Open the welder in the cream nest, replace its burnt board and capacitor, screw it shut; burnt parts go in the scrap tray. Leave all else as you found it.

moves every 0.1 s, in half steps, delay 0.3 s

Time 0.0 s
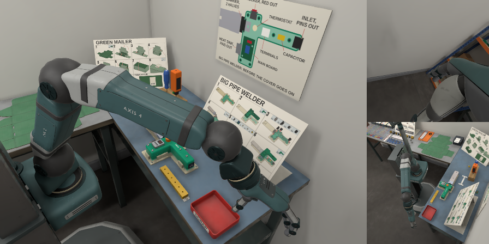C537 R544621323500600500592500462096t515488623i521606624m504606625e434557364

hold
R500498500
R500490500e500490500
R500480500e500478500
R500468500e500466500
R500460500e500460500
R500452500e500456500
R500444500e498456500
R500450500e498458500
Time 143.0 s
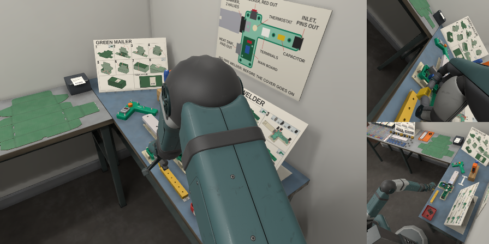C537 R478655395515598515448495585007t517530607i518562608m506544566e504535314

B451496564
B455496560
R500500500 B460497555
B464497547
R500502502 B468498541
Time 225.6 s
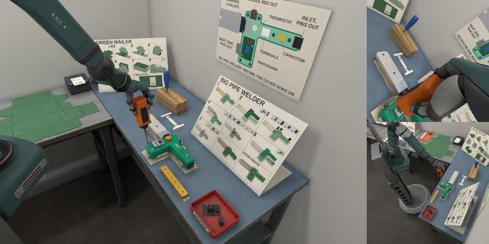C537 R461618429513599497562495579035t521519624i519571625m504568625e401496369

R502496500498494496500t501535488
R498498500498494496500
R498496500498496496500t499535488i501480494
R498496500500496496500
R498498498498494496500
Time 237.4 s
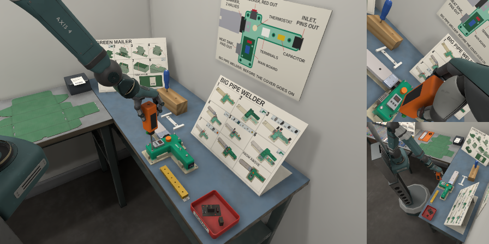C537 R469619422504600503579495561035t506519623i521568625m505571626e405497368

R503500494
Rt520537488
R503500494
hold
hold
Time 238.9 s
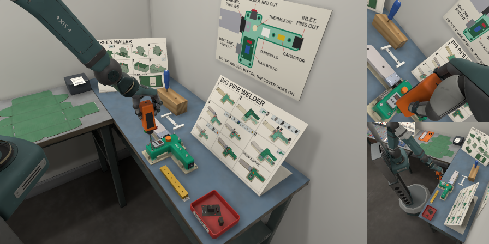C537 R468619422507600499573496568034t524518624i521570625m505566625e404497368

R498494502498496498500
R498494502498496498500t496535488m500489495
R496494500
R494494497500498498500t495535488i501480494
R491496495500498498500
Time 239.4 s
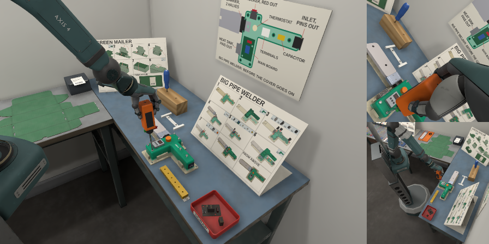C537 R467618423511599495568496573034t525519624i519570625m504566625e404496368

hold
Rt497535489m501487495
R498498500
Rt497535489i501479494
hold
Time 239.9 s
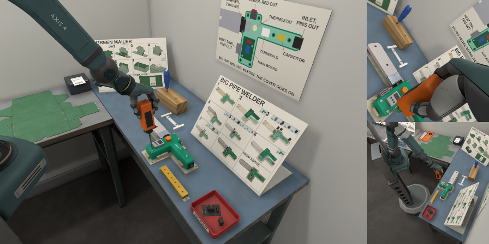C537 R466618422513599495566495575035t521519624i519571625m503567625e402496367

Rt497535488
R502498502498498500500
R504498504498496498500
R505498506498494496500
R500498504498494496500
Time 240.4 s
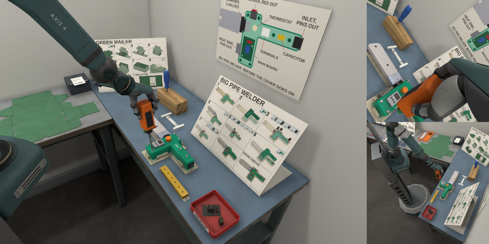C537 R466618422513599495566495575035t517519625i520570625m504568626e402496367

R498498502498494496500
R496498502498494496500
R494498501
R492498497
R493498495
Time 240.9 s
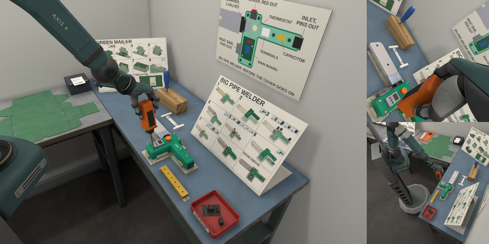C537 R467618423515599493563496578035t514519624i520570625m504569626e403496368

hold
hold
hold
R508478497500502500500
R521460494502506502500
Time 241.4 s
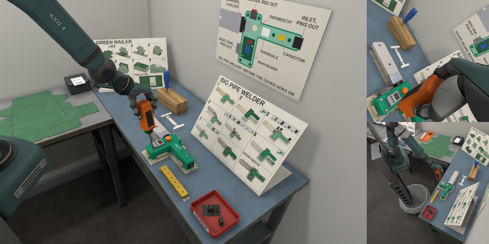C537 R465618422516598493561495579035t514519624i520570625m504569626e402496367

R551466489504518504500
R581484482507526505500
R598496478507530507500
R602496474509532507500
R601496470509532507500
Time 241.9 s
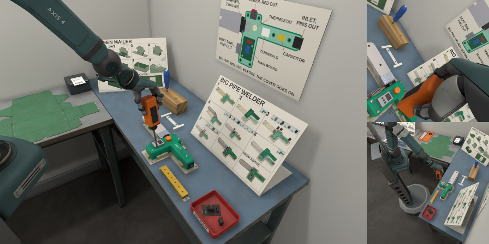C537 R472612421514599494568495573035t514519624i520570625m504569626e401495365

R599496470509530505500
R584498473506524503500
R562498478506518503500
R533496487
R513496493502504500500
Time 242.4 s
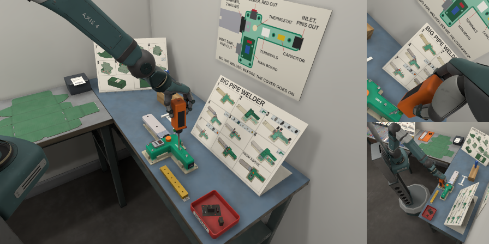C537 R498612415506600499585496552035t514519624i520570625m504569626e414500367

hold
R500498498500500498500
hold
hold
R500510498500502500500t503536488i500481494m501484493
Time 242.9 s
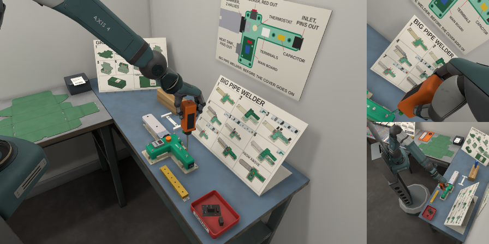C537 R504612413505600500589496546035t514519624i520570625m504569626e418502367

R500522498
R500524498500502500500
R500518500
R498512500
R498512500
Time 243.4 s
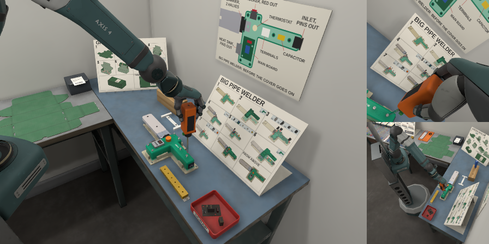C537 R504615413505600501589495546035t514519624i520570625m504569626e419503368

hold
hold
hold
Rt504535488
hold
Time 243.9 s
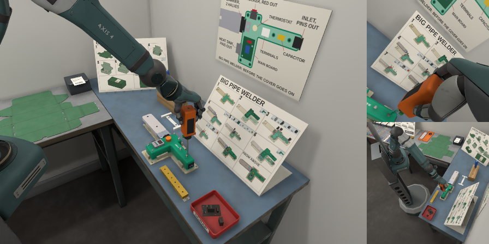C537 R504617413505600501589495545035t514519624i520570625m504569625e421504369

hold
R500506500
hold
hold
hold
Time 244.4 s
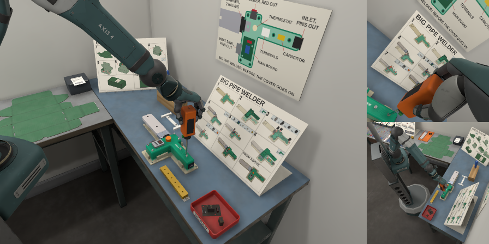C537 R504617413505600501589495545035t514519624i520570625m504569625e421504369

R498502500
R498498500
hold
R500498500
hold
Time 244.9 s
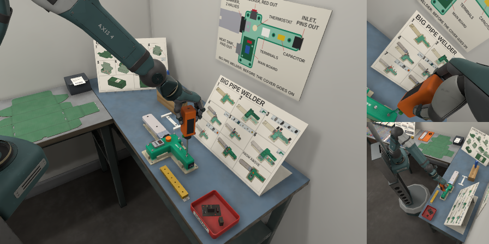C537 R504617413505600501589495545035t514519624i520570625m504569625e421504369

hold
R498506498
R498514498
R498512498
R498514500500500502500
Rt504536488
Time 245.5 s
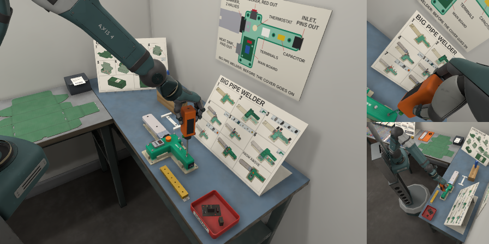C537 R504618413505600501589495545035t515519624i520570625m504569625e421504369

hold
hold
R498514498
R498516498
hold
